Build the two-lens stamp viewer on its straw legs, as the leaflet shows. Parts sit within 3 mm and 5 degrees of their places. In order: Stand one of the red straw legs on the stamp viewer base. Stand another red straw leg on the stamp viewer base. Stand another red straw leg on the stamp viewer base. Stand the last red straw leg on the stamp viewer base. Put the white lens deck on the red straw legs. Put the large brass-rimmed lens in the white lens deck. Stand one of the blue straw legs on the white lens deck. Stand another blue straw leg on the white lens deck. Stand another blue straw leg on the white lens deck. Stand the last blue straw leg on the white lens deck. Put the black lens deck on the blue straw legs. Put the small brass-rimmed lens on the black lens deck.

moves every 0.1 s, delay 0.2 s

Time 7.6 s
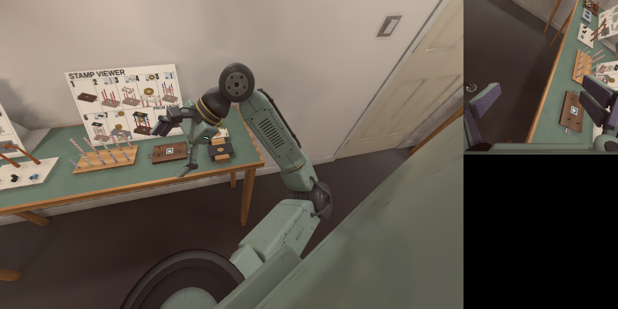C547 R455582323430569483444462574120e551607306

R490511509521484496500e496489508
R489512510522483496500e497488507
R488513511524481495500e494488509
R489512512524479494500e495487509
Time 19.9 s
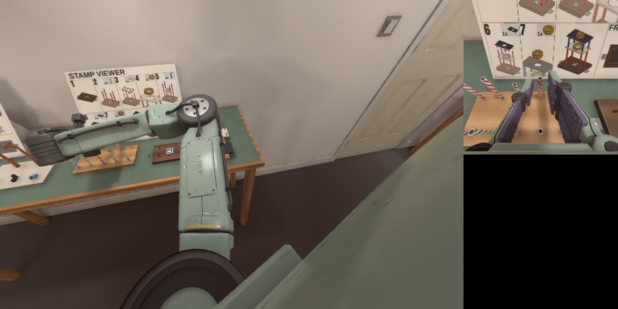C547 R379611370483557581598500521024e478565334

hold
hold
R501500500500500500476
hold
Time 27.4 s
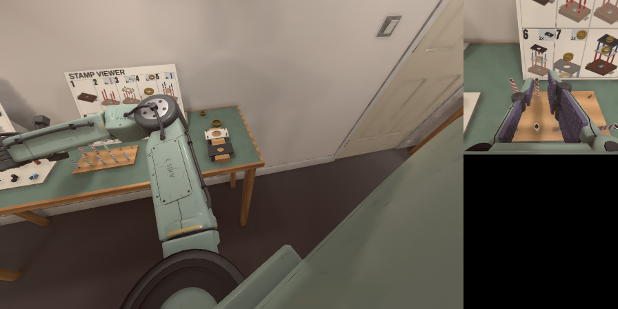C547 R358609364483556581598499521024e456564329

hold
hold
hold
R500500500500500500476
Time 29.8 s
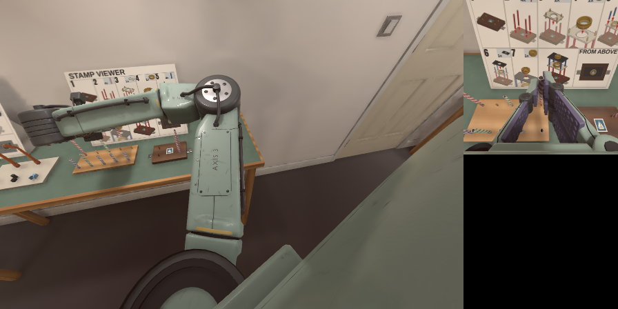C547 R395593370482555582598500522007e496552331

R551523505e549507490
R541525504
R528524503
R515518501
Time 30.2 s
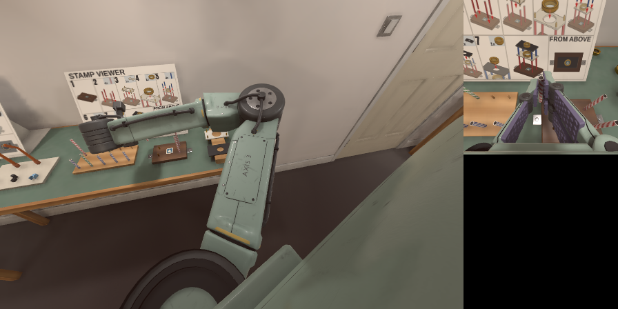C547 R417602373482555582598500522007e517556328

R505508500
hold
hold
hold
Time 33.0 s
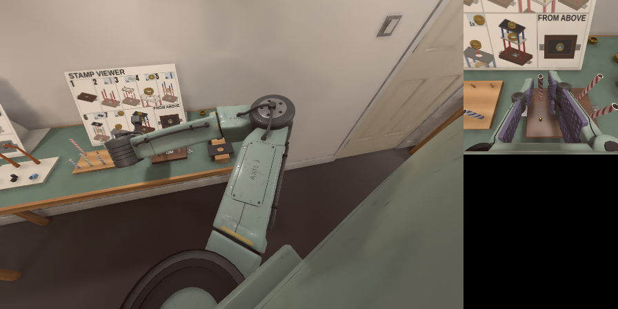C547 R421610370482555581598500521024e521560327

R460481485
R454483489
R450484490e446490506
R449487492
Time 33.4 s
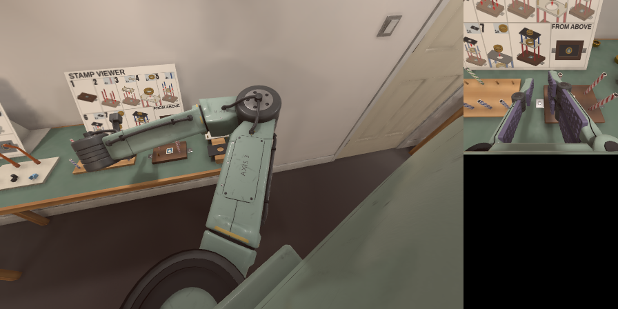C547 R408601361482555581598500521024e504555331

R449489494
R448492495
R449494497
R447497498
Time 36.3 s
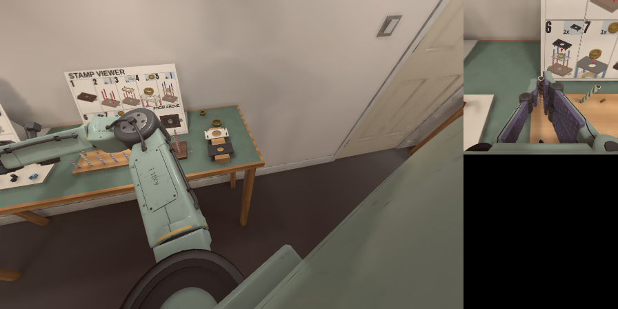C547 R346609364482555582598500522007e447566325

R543493500
R549495500
R552497500
R551499499e546490507
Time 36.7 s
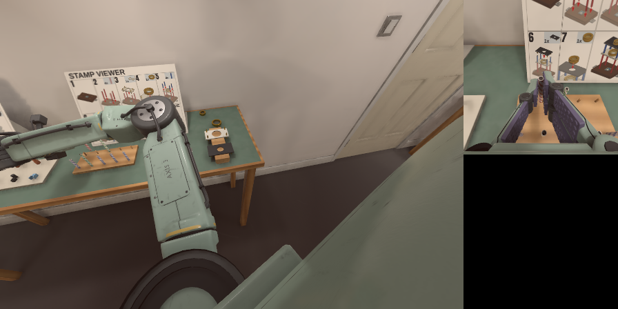C547 R362604364481554582598500522007e464560331

R552500499e547489504
R552500499
R553501499
R552501500
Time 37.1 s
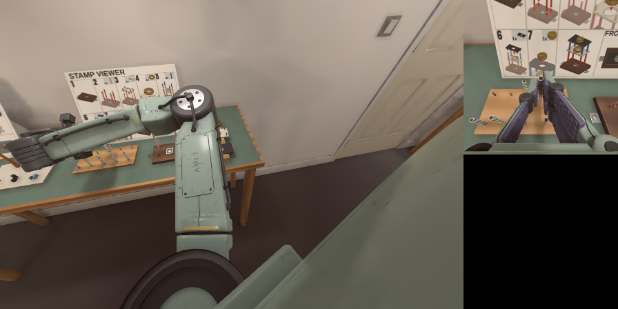C547 R384603363481554582598500522007e485556333

R551501500
R551503499
R550504499e550496486
R543505500
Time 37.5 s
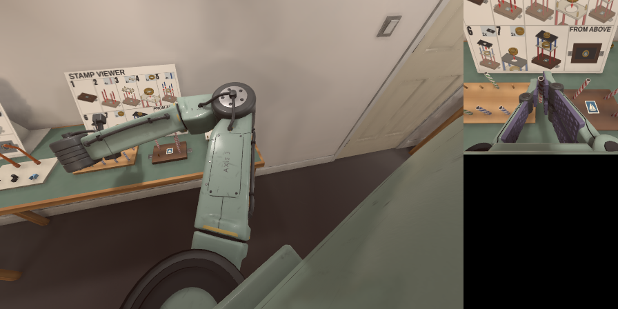C547 R406604363481554582598500522007e508555330

R529507500
R516508500
hold
R501501500
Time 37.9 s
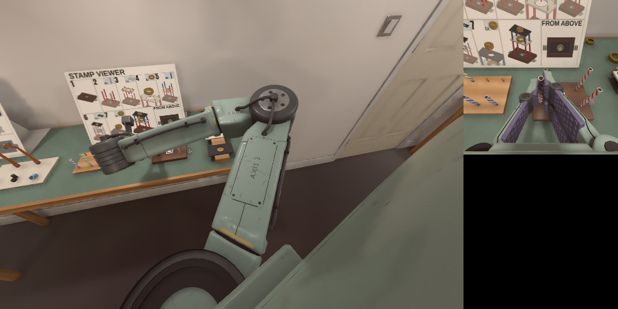C547 R422606363482555582598500522007e521555326

R500500500
hold
R500503500
R500508500
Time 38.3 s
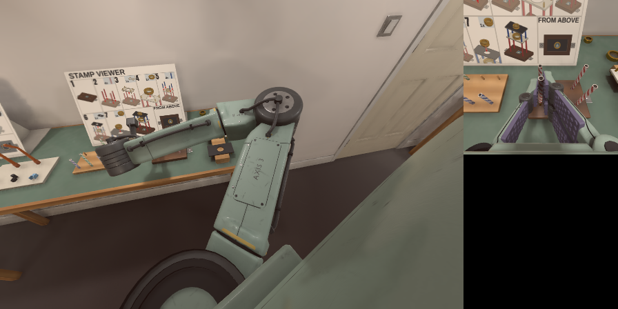C547 R423607363482555582598500521007e522555326

R500511500
R500513500
R500511500
hold
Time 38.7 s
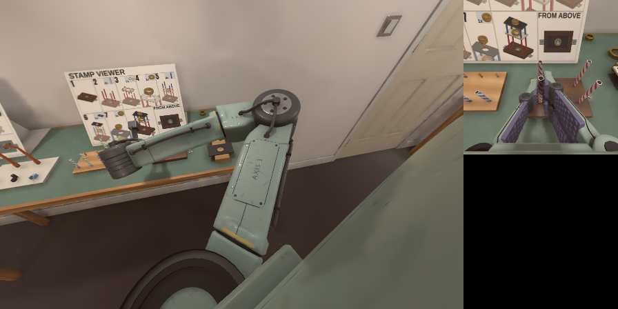C547 R423611363482555582598500521007e521558327

R500501500
hold
hold
R500501500500500500517
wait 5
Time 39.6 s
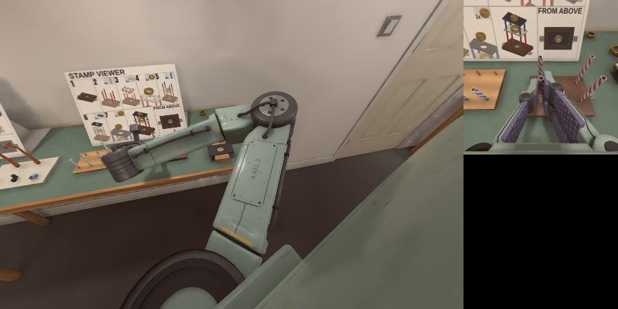C547 R423612363482554582598500521007e521558327

hold
hold
hold
hold
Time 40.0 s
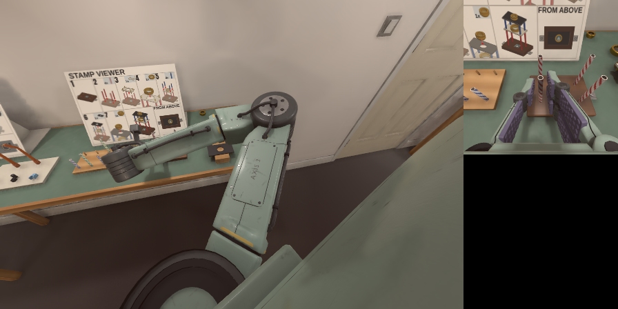C547 R423612363482555582598500522024e521558327

hold
hold
hold
R502494491500500500540
R505486482500500500540
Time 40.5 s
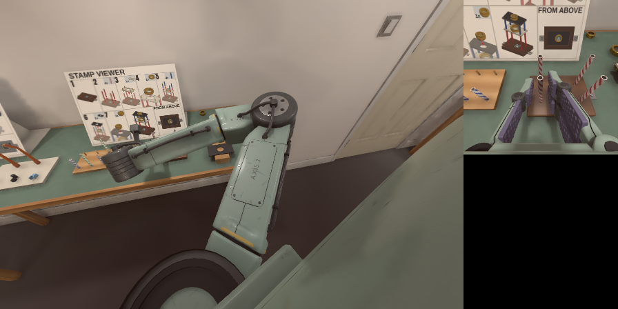C547 R423612363482555582598500521024e521558327

R510478483500500500540
R516475491499500500540
R527476503498500499540
R537481514498500499540
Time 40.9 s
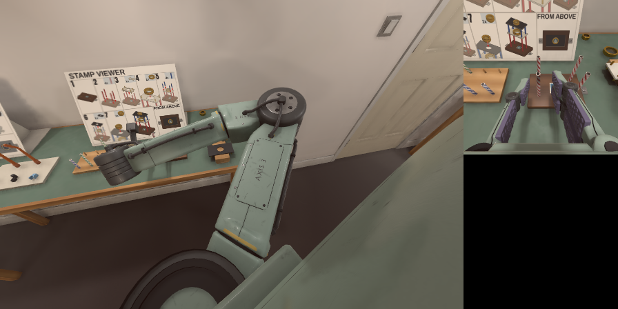C547 R427604356482555582598500522046e526554323

R542488522498501500540
R543495526498500500540e544506468
R542500528498500500540e538507469
R542503529498500499539
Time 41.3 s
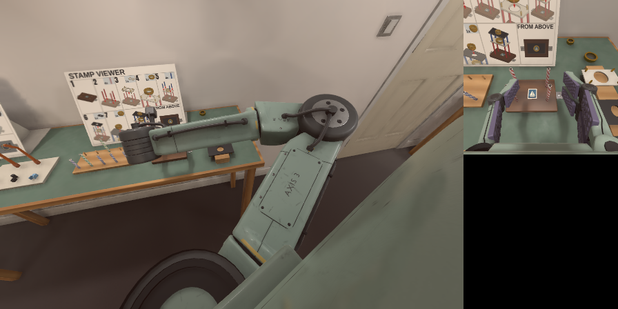C547 R444598365482558580598500522081e545554311

R542506530498500499500
R540508530
R539510529499500500500
R538512529498500500500
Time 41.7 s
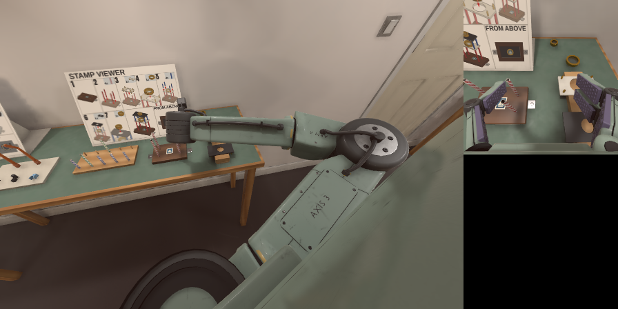C547 R462601378483560578598500522116e558559299

R537517528498501500500
R534521526498501499500
R523523518
R512521509499500500500
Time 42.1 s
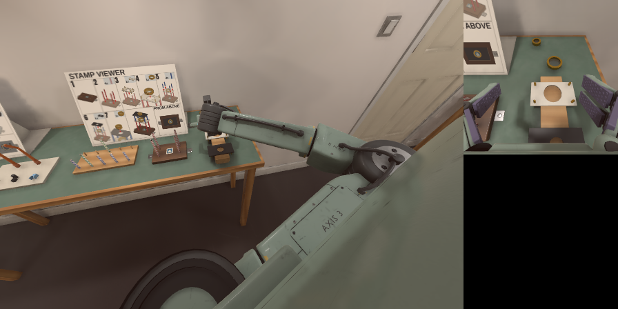C547 R478608390483563576598500521120e563565293

R504513503
hold
hold
hold
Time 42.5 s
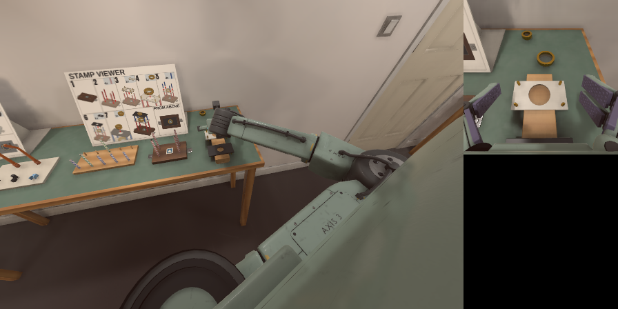C547 R481614392483563576598500521120e564568293

R498514504
R497528508
R497531507500499500500
R498524503
R500513501
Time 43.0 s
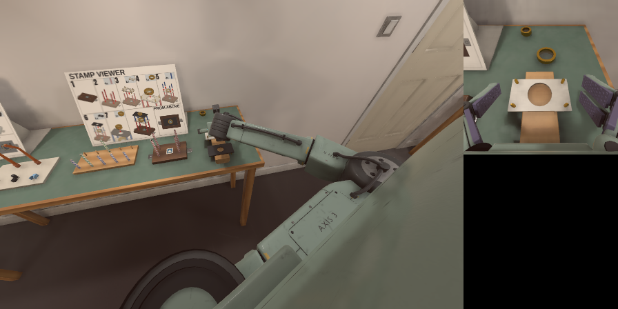C547 R480622395483564575598500521120e563574295

R500504500
hold
hold
R500500500500500500460
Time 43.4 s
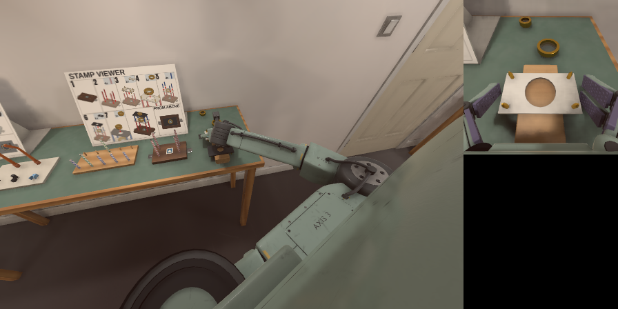C547 R480626395483563576598500522120e563577296

R500500500500500500460
R500500500500500500460
R500500500500500500460
R500500500500500500460
R500500500500500500490
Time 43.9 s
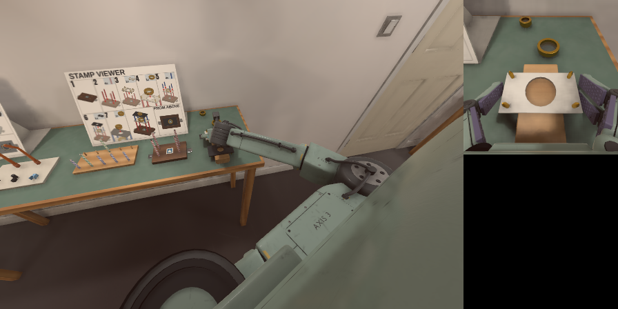C547 R480626395483563576598500522105e563577296

R500500500500500500490
R500500500500500500490
R500498500
R500486500
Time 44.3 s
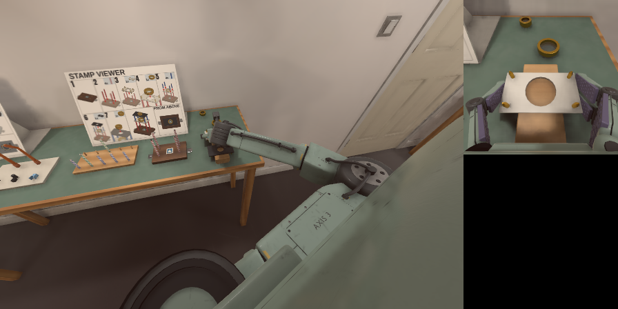C547 R480626395483563576598500522103e563577296

R497472499
R488462495
R478460490
R467465485e485473513
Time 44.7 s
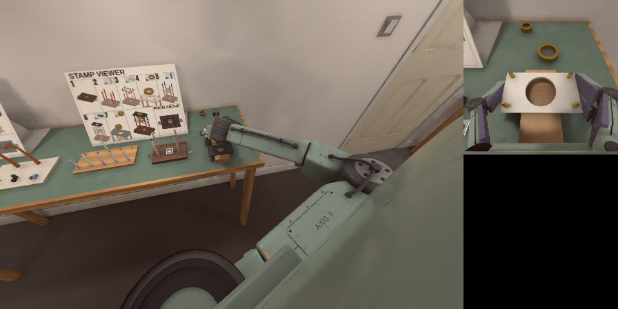C547 R479618395483563576598500522103e562570296

R460472482e482477517
R455478479e476481522
R453484478500501500500e474485525
R452489478e469486527
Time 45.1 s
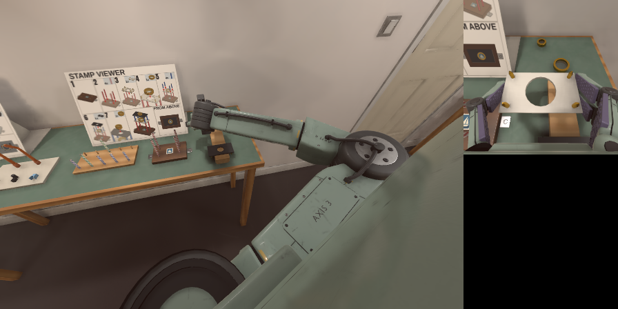C547 R464604388483563576598500522103e555560303

R452492478
R453496479
R456500480
R467506485
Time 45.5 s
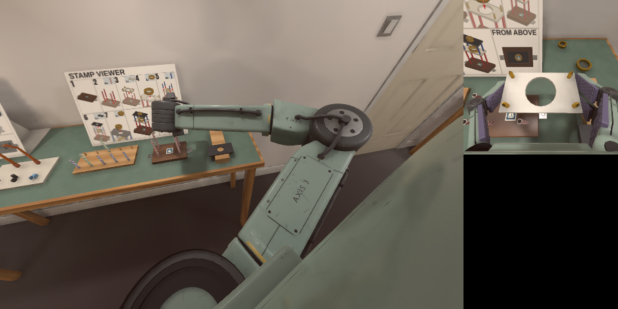C547 R446600379484563576598500521103e544555312

R481509491
R493506496
R498502499
hold
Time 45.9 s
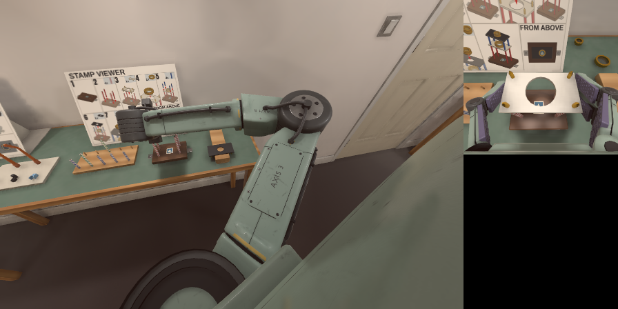C547 R431602372484563576598500521103e531555321

R500500500
R500501500
R500505500
R500510499
R500513499
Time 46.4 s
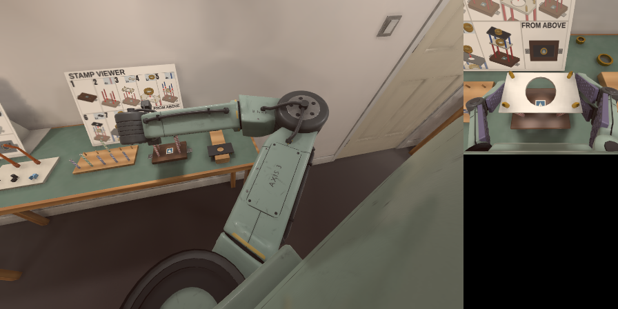C547 R431603372483563576598500521103e531555321

R500512500
R500507500
hold
R500501500
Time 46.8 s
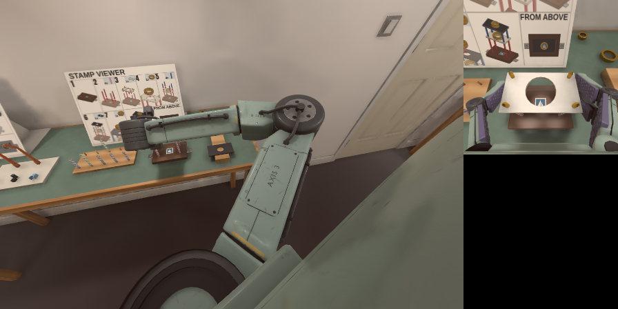C547 R431607372483563576598500521103e531557322

hold
R500501500500500500513
hold
hold
hold
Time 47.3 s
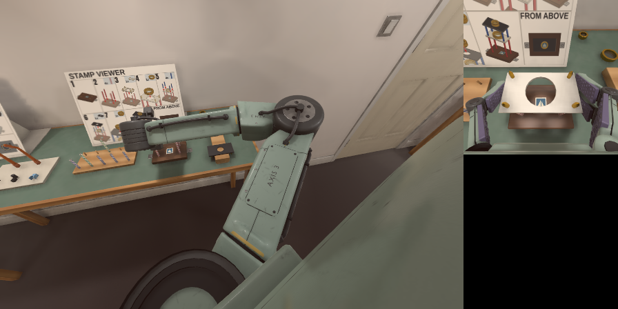C547 R431608372483563576598500521108e531558322

hold
hold
R500498500
R501489498e501490496
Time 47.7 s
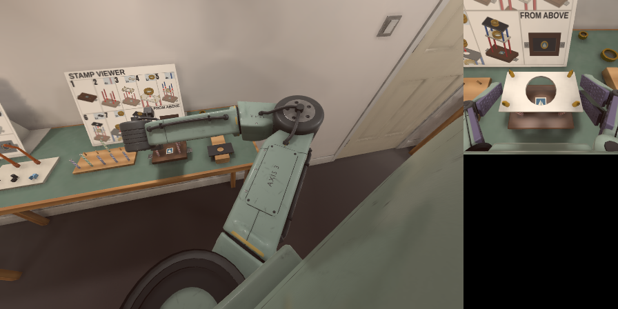C547 R431608372483563576598500521116e531558322

R501479496
R501476495
R501479497
R500487498
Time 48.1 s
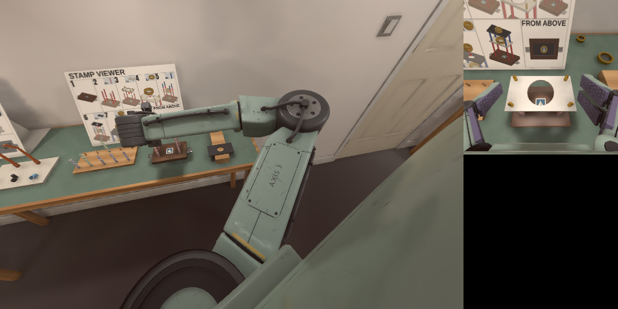C547 R432600371483563576598500521116e532553320

hold
hold
hold
R511499512496502500460
R523498525490504499460
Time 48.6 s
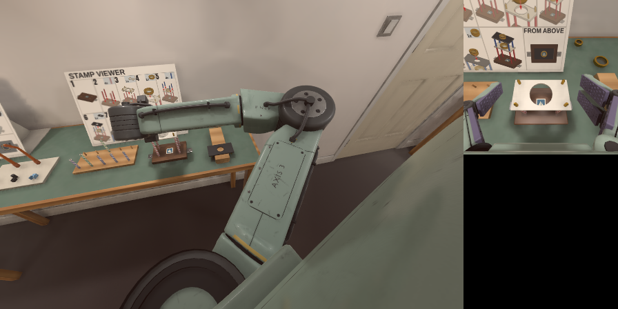C547 R432597370483563576598500521116e532552319

R532501535486506499460
R536505539484507500460
R538508540484507500460e505506499
R538508541484507499467
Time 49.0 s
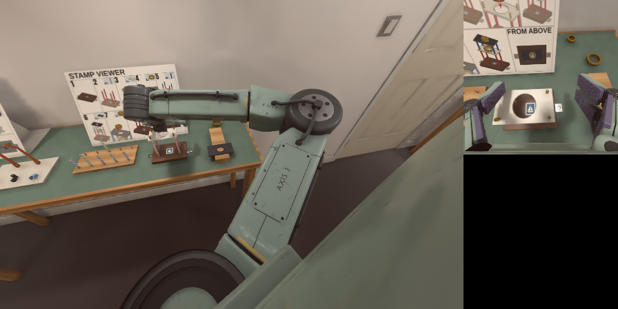C547 R442597381489574566599502515102e536554317

R537509541484507499500
R536512540484508499500
R537513540484508499500e482510514
R536514539485507499500e476508516
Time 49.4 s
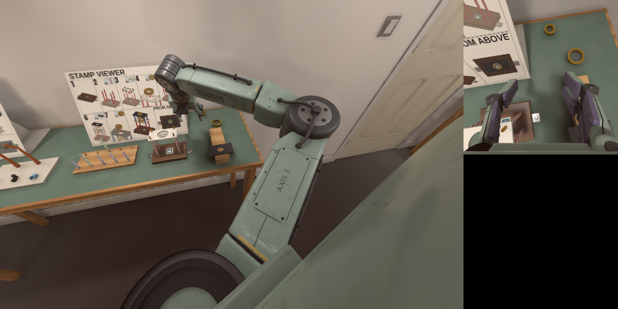C547 R458601400495589546600504503066e534558321

R535518538485507499500e470510518
R532521535486507499500
R523524525489506499500
R512524512493504499500
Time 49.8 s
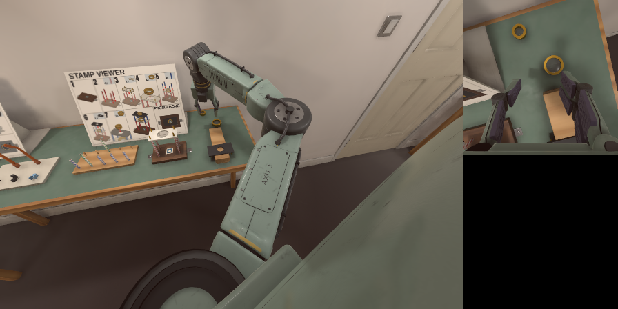C547 R472607414499596526600503493065e525562326

R505515505497502498500
R502505502
hold
hold
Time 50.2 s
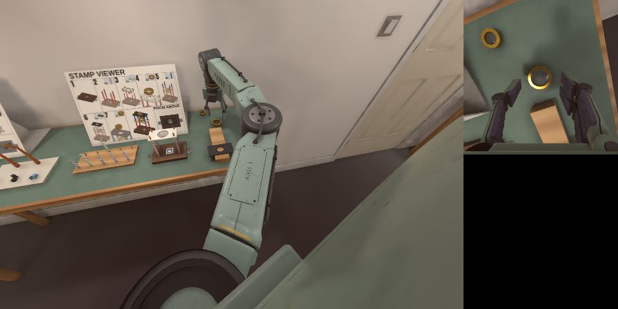C547 R479616421502599513599500487065e514567331

R499511500
R498522500
R499525500
R500519500e502506501
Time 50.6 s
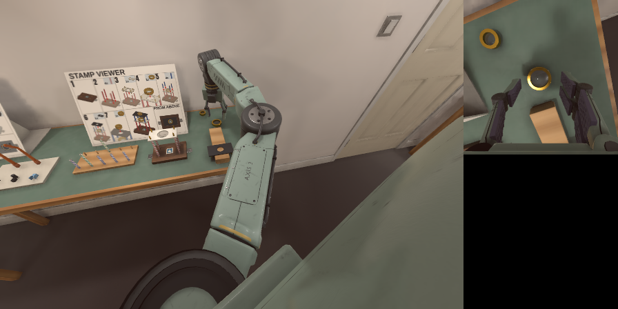C547 R478619421502599514599500487065e515570332

R500511500
hold
hold
hold
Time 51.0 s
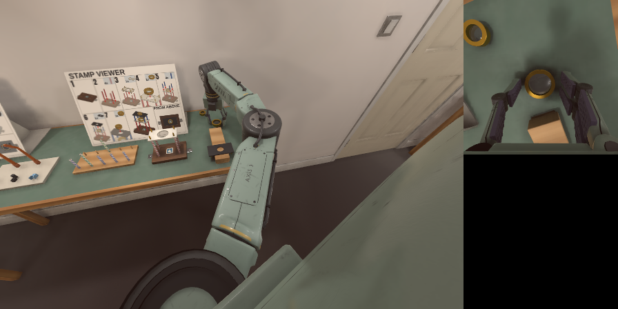C547 R478626421502599514599500487065e516571331

R500500500500500500460
R500500500500500500460
R500500500500500500460
R500500500500500500460
R500500500500500500460
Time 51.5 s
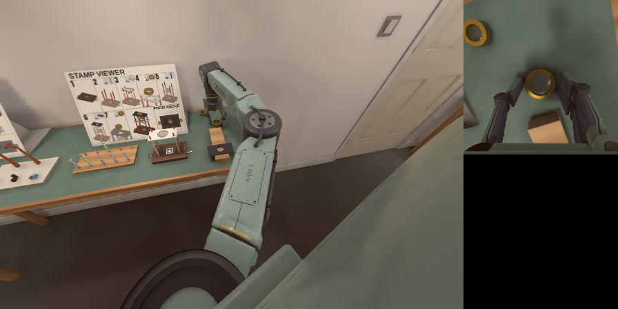C547 R478626421502599514599500487053e516572331

R500500500500500500490
R500500500500500500490
R500500500500500500490
R499493499500501500500
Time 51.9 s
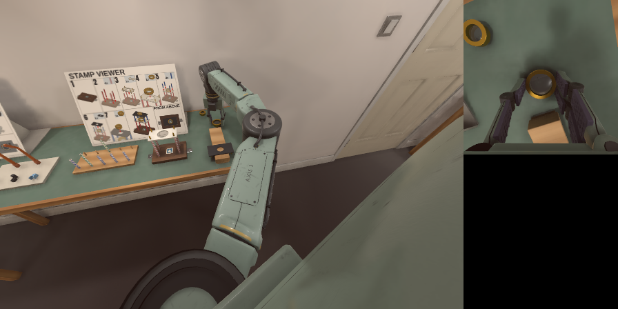C547 R478626421502599514599500487049e516572331

R498480498500503500500
R493469493500507500500
R485464483500512500500
R477465475500515500500e502477495
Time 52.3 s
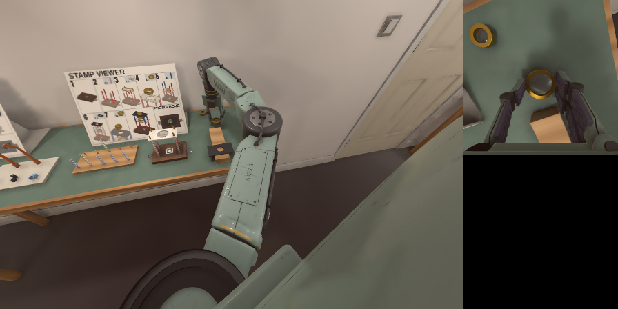C547 R477619420503599514598500482049e516568331

R473468470499516500500e500477495
R471472468499517500500e498480496
R470476467499516500500e497483496
R468477466499516500500e493483497
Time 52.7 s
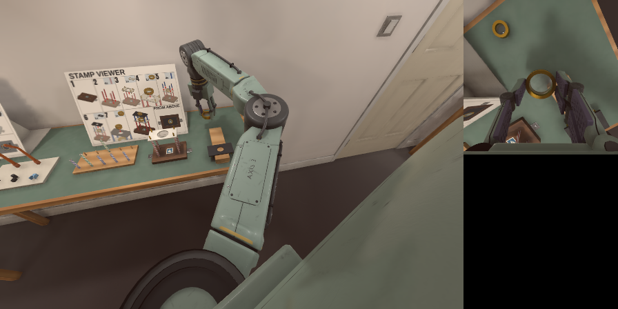C547 R466605408506599513591500459049e516559329

R467478465499516500500e492485497
R466480464499517500500e490486498
R467483465499517500500e488486498
R466485464499516500500e485486499
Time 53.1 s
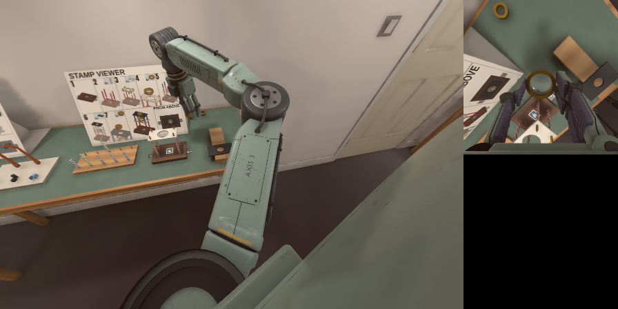C547 R452596393509599511578500438049e513552328

R466488463500516500500e485488499
R467494464500516500500e485491500
R469502467499515500500e486495501
R477510476499511500500e490500502
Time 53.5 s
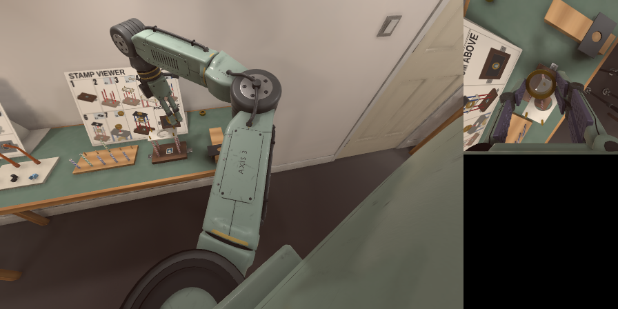C547 R438591377512599509561500421049e507547327

R488517487499507500500e496505503
R497516496499504501500
hold
hold
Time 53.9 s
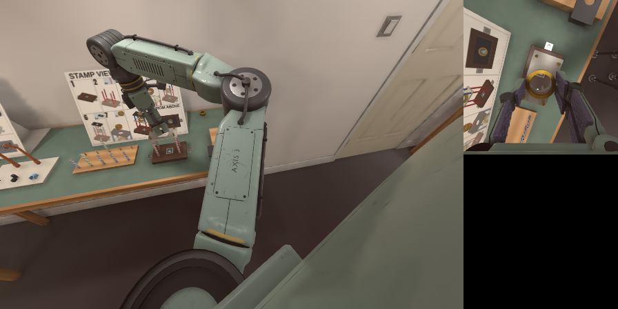C547 R431597370513599507551499414049e505548328

hold
hold
R500504501
R500507501
R499508501
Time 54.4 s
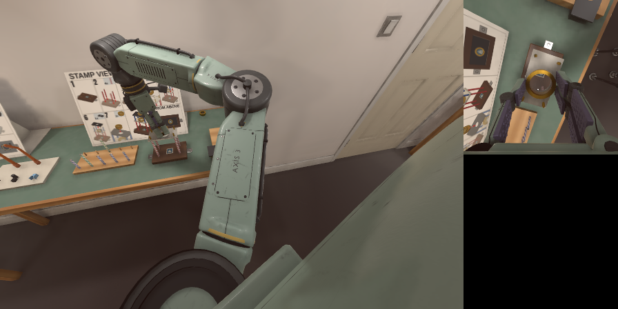C547 R431597370512599506551499414049e505549328

R500507500
R500504500
hold
hold
